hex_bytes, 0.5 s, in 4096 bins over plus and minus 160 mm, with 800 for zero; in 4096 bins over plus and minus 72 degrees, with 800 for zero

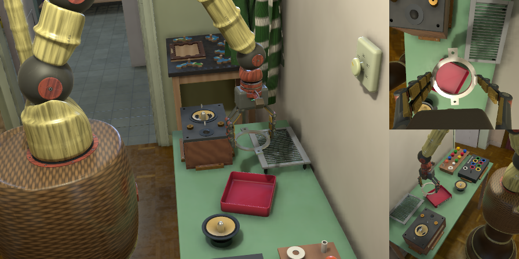R 122 778 1263, -1 100 1, 98 0 22, 115. Base. Camera 956, -4 50 86, 100 7 0

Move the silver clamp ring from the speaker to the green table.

27199C9A58077FE79928C800800800
